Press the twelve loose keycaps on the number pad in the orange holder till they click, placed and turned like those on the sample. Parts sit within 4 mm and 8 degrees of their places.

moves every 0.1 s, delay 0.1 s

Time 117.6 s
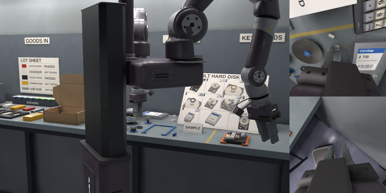C509 R607579500530595504544490411028e594454498 L491595674500600500567500574027e490473650

hold
L499498498
hold
hold
hold
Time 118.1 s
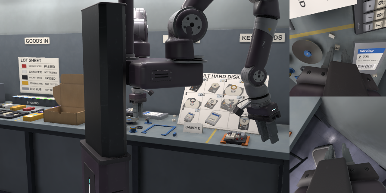C509 R607579500530595504544490411028e594454498 L490595674500600500567500574027e490473650

hold
L499500499
L498501499500499500500
L497502499
L497502499
L498503499
L499503499
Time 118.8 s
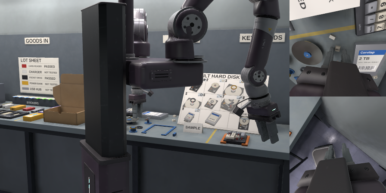C509 R607579500530595504544490411028e594454498 L490596675500600500566500575027e490474650

L500504499
L500504499
L500503499
L499503499
L499504499
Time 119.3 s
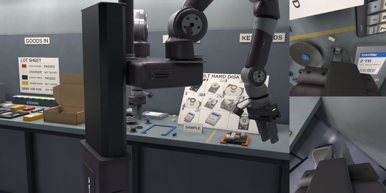C509 R607579500530595504544490411028e594454498 L490598675500600500566500575027e490476650

L499499499
hold
hold
L500499499
hold
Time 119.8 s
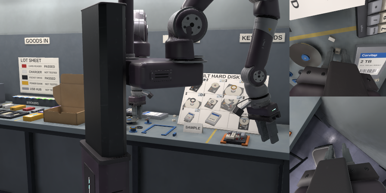C509 R607579500530595504544490411028e594454498 L489599675500600500566500575027e490477650

hold
L500499498500500500486
hold
L499499499
L499499499
hold
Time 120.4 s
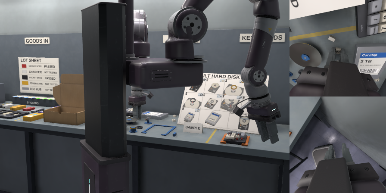C509 R607579500530595504544490411028e594454498 L489599675500600500566500575017e490477650

L500495499500500500495
L500489499
L500480499
L500471499501501500500
L508465491508504500500
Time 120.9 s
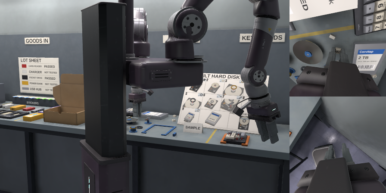C509 R607579500530595504544490411028e594454498 L490593675500600500566500575017e490473650

L520463481518507499500
Re501500500 L532470470522513499500e523467474
L540483463520519499500
L545493460513525500500
L546497460505529501500
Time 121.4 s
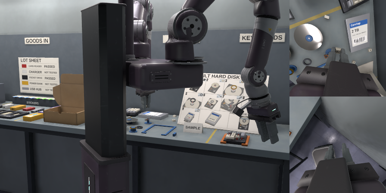C509 R607579500530595504544490411028e594454498 L504579661504595530581479554017e499456640

L546500460501532503500
L546501459500535504500
L546500459501537504500
L545500459501538504500
L545500460502539503500
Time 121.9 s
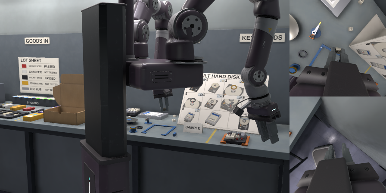C509 R607579500530595504544490411028e594454499 L529579641515595528599486497017e521456630

L545500460502540503500
L545500460503540503500
L545500460504541503500
L545500461504540502500
L546500461504540502500
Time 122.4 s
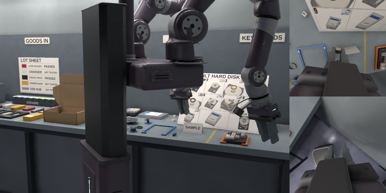C509 R607579500530595504544490411028e594454499 L554579620525595519572495431017e541456613

L546500461505539502500
L545500460505538501500
L546500459505536501500
L547500460505534500500
L547501460504532502500
